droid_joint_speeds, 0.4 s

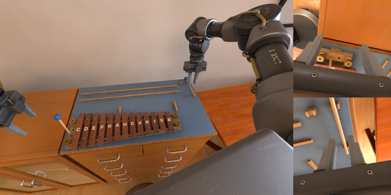R joints 103 41 -131 63 -78 32 -57, 531 -488 1015, -25 6 -97, -27 -96 0, 23. L joints 116 37 -120 107 -71 16 51, 515 293 1097, 0 0 -100, 96 -27 0, 70. Torso joints 830. Base. Camera 122 -30 1523, 60 -25 -76, -39 -92 0

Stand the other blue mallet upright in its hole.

[-0.15, 0.02, 0.05, -0.01, 0.13, -0.07, 0.05, 0.79, 0.00, 0.00, 0.00, 0.00, 0.00, 0.00, 0.00, 0.37, 0.000, 0.000, 0.000, 0.000]
